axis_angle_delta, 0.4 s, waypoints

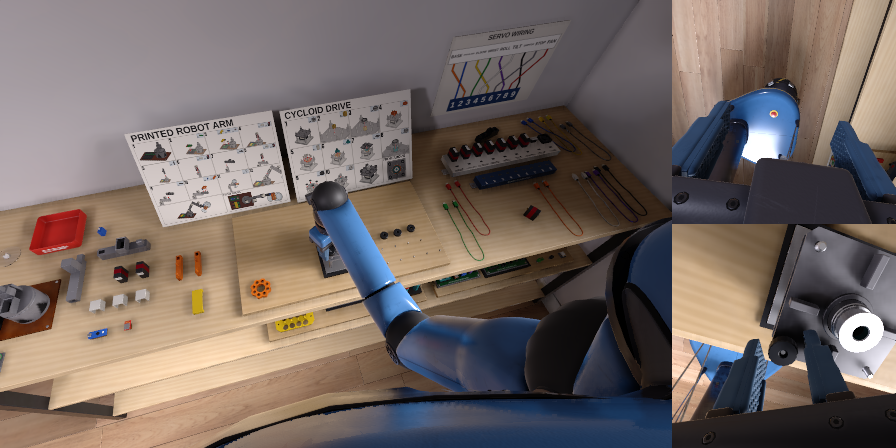R 511 -112 982, 0 0 -100, 48 -88 0, 36. L 103 547 1012, 0 1 -100, 100 -8 0, 94. Base. Head -15 57. Camera 98 -18 1758, 53 -14 -84, -26 -97 0

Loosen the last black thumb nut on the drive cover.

right position: 0.0 0.0 0.0; rotation: 0.03 0.00 1.00 1.0; gripper: 0.0
left position: 0.0 0.0 0.0
base: 0.0 0.0 0.0
